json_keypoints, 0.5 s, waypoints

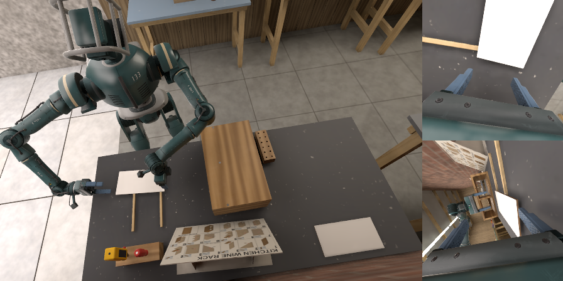R 377 -305 82, 33 93 -17, -5 -16 -99, 110. L 451 -3 75, 1 -1 -100, -95 31 -1, 85. Base. Camera 899 154 1105, -47 11 -87, 37 93 -8
{"right": {"points": [337.6, -416.3, 102.6, 380.8, -294.5, 146.5, 373.9, -315.2, 18.5]}, "left": {"points": [450.6, -1.6, 194.6, 401.3, 13.5, 74.1, 501.2, -19.5, 75.1]}, "base": [0.0, 0.0, 0.000]}

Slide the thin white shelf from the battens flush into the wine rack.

{"right": {"points": [333.1, -412.2, 93.5, 376.2, -290.4, 137.4, 369.2, -311.0, 9.4]}, "left": {"points": [441.6, -4.0, 138.4, 391.8, 12.9, 18.4, 491.2, -21.4, 18.3]}}
